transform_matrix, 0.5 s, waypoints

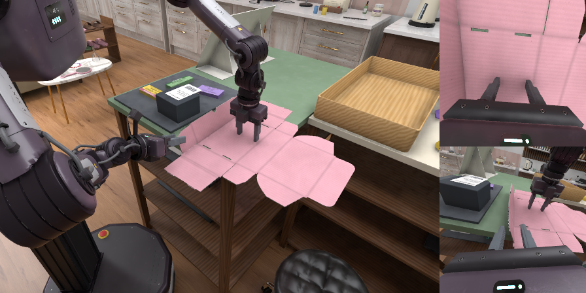R 335 43 59, 66 68 -32, 75 -61 26, 33. L 564 121 16, 7 7 -99, 75 -66 0, 56. Base. Camera 417 -625 544, 6 79 -61, 100 -6 1
right matrix: 0.012 0.749 0.662 0.335 0.412 -0.607 0.679 0.043 0.911 0.264 -0.316 0.059; gripper: 0.033
left matrix: 0.657 0.751 0.068 0.564 0.747 -0.661 0.075 0.121 0.101 0.001 -0.995 0.016; gripper: 0.056
base: 0.000 0.000 0.000

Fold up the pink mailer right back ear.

right matrix: 0.594 0.648 0.477 0.375 0.210 -0.697 0.686 -0.040 0.776 -0.308 -0.550 0.082; gripper: 0.042
left matrix: 0.657 0.751 0.069 0.564 0.747 -0.660 0.076 0.121 0.102 0.001 -0.995 0.009; gripper: 0.055
